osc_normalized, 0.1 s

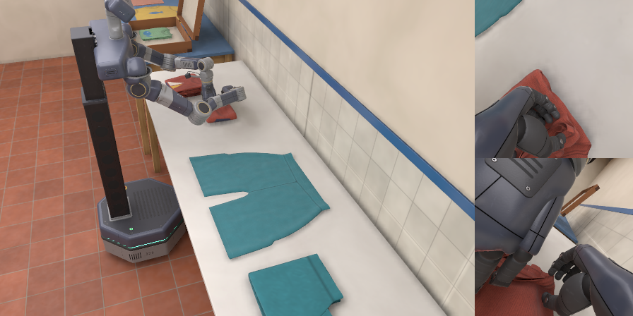R 572 68 40, 1 42 -91, 1 91 42, 29, tips 15 25 125, 21 69 125, 4 69 126, -13 70 122, -27 72 110. L 447 50 42, 0 42 -91, 1 91 42, 25, tips 15 -27 124, 21 -67 125, 4 -67 125, -13 -67 122, -27 -70 110. Base. Camera -56 -1881 1226, 27 74 -62, 94 -33 1

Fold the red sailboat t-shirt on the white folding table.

[-0.005, 0.006, -0.005, 0.000, 0.000, 0.000, 0.47, 0.001, 0.025, -0.006, 0.000, -0.006, -0.006, 0.000, -0.008, -0.006, 0.000, -0.037, 0.000, -0.001, -0.044, 0.000, 0.000, 0.006, 0.003, 0.000, 0.000, 0.000, 0.52, 0.003, -0.020, 0.001, 0.000, 0.000, 0.000, 0.000, 0.000, 0.000, 0.000, 0.031, 0.000, 0.000, 0.036, 0.000, 0.000, 0.000, 0.000]
